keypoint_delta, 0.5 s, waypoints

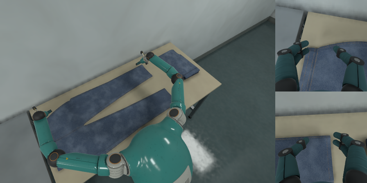R 58 1112 1086, -31 82 49, 82 -3 57, 65, tips 0 -42 146, 12 40 147, -12 40 147. L -687 1116 510, -41 82 39, 72 3 69, 66, tips 0 42 145, 12 -41 147, -12 -41 147. Base. Camera 1195, 2 83 56, 100 -3 0

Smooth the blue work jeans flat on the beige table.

R489533500504506497512502501t500500500i500500500m500500500 L505533512484506489496501467t500500500i500500500m500500500 B500500500
